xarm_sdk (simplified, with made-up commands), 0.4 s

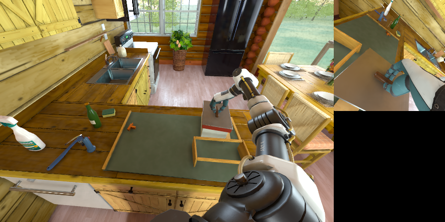R 370 -658 1006, 0 -1 -100, 74 67 0, 12, tips 16 33 124, 24 59 125, 6 59 125, -10 43 56, -22 41 51. Base. Head -36 40. Camera 64 -57 1518, 61 -45 -65, -59 -81 0
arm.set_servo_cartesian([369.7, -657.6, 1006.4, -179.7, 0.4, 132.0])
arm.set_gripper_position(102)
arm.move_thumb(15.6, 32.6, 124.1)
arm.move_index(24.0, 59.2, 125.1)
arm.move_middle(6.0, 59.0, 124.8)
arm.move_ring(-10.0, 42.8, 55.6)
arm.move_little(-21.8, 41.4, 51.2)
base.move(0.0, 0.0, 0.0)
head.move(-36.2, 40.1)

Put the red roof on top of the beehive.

arm.set_servo_cartesian([370.1, -657.1, 1006.5, -179.7, 0.4, 132.0])
arm.set_gripper_position(165)
arm.move_thumb(15.5, 27.7, 124.3)
arm.move_index(24.3, 63.8, 125.1)
arm.move_middle(6.3, 63.5, 124.9)
arm.move_ring(-10.1, 42.6, 55.6)
arm.move_little(-21.1, 40.6, 51.9)
base.move(0.1, 0.0, 0.0)
head.move(-36.1, 40.1)
